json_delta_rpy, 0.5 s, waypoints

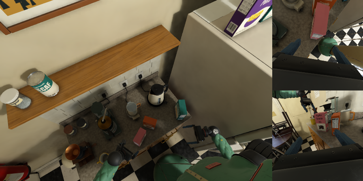R 326 -142 169, 41 91 -7, 91 -41 1, 110. L 460 282 227, 13 -49 -86, -89 -44 11, 110. Camera 332 232 1292, 43 -19 -88, -50 -86 -6

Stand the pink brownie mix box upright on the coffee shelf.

{"right": {"position": {"x": -1.0, "y": -0.8, "z": 0.3}}, "left": {"position": {"x": 17.1, "y": -34.7, "z": -2.7}}}
